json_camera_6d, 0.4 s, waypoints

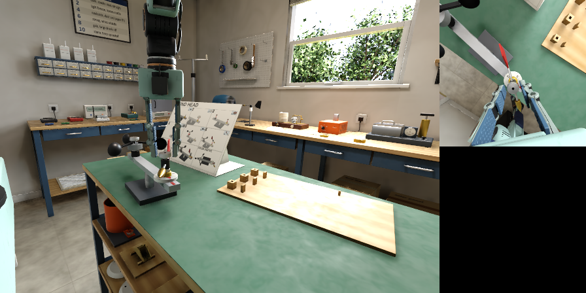R -137 3 523, -3 97 23, 99 0 13, 38. Base. Camera 294, 2 -97 -23
{"arm": {"position": [-0.137, 0.003, 0.523], "rotation": [-0.128, -0.232, 0.964, 0.991, -0.004, 0.130], "gripper": 0.038}, "base": [0.000, 0.000, 0.000]}

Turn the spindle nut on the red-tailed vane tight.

{"arm": {"position": [-0.137, 0.003, 0.523], "rotation": [-0.123, -0.232, 0.965, 0.992, -0.003, 0.126], "gripper": 0.018}, "base": [0.000, 0.000, 0.000]}
